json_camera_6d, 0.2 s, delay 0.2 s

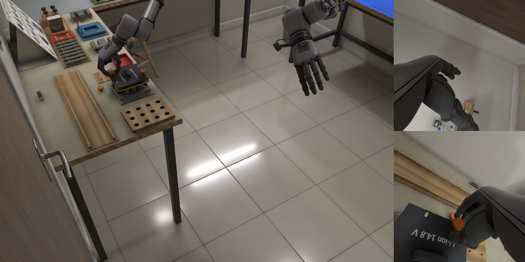R -372 -259 1570, 3 72 70, -95 23 -20, 27, tips 15 25 125, 22 69 125, 5 67 125, -11 41 59, -27 38 54. L 348 -135 1093, 41 90 17, 33 -32 89, 96, tips 15 12 123, 26 -105 124, 5 -106 125, -16 -106 122, -40 -102 103. Base. Camera 1778, -2 -73 -69
{"right": {"position": [-0.372, -0.259, 1.570], "rotation": [0.305, 0.659, -0.688, -0.952, 0.232, -0.200], "gripper": 0.027, "thumb": [0.015, 0.025, 0.125], "index": [0.022, 0.069, 0.125], "middle": [0.005, 0.067, 0.125], "ring": [-0.011, 0.041, 0.059], "little": [-0.027, 0.038, 0.054]}, "left": {"position": [0.348, -0.135, 1.093], "rotation": [-0.853, 0.304, 0.424, 0.328, -0.319, 0.889], "gripper": 0.096, "thumb": [0.015, 0.012, 0.123], "index": [0.026, -0.105, 0.124], "middle": [0.005, -0.106, 0.125], "ring": [-0.016, -0.106, 0.122], "little": [-0.040, -0.102, 0.103]}, "base": [0.000, 0.000, 0.000]}

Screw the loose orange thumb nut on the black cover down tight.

{"right": {"position": [-0.372, -0.261, 1.569], "rotation": [0.868, 0.327, -0.374, -0.496, 0.602, -0.625], "gripper": 0.028, "thumb": [0.015, 0.026, 0.125], "index": [0.022, 0.069, 0.125], "middle": [0.005, 0.068, 0.126], "ring": [-0.011, 0.041, 0.064], "little": [-0.027, 0.038, 0.058]}, "left": {"position": [0.348, -0.135, 1.093], "rotation": [-0.853, 0.305, 0.424, 0.328, -0.318, 0.889], "gripper": 0.096, "thumb": [0.015, 0.012, 0.123], "index": [0.026, -0.105, 0.124], "middle": [0.005, -0.106, 0.125], "ring": [-0.016, -0.106, 0.122], "little": [-0.040, -0.102, 0.103]}, "base": [0.000, 0.000, 0.000]}
